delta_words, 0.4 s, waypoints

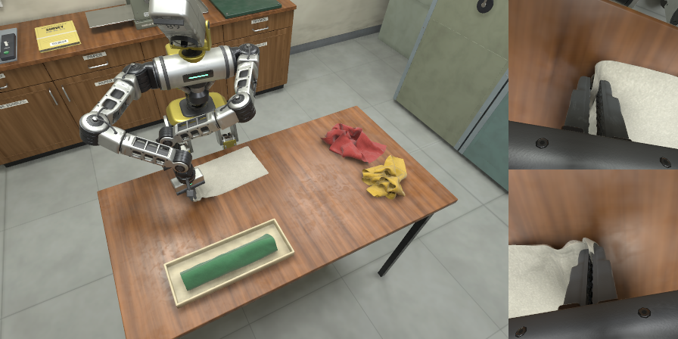R -235 1014 724, 3 100 1, -86 3 -50, 2. L -304 1013 841, 3 100 2, 86 -3 51, 9. Base. Camera 1845, 0 76 65, 100 -1 0

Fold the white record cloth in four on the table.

R right 13 up 44 away 8 tipaway 0 close 2 L right 13 up 43 away 7 tipaway 0 close 4
